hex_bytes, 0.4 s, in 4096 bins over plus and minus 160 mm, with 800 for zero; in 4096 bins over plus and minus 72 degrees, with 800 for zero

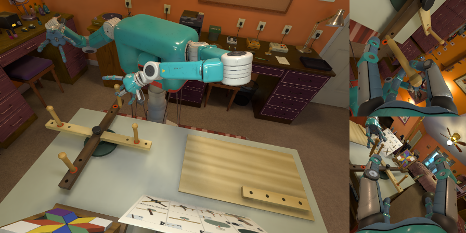R -517 395 785, 43 7 -90, -90 8 -43, 126, tips 0 -73 123, 72 0 123, 0 72 123, -72 0 123. L -211 488 599, -77 62 12, -16 1 -99, 10, tips 0 12 122, 75 0 122, 0 -11 122, -78 0 121. Base. Camera 1510, 6 72 69, 100 -8 0

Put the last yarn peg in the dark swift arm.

800800800800800800000800800800800800800800800800800800800741626A638DD8078AFFFF800800800800800800800800800800800800800800800
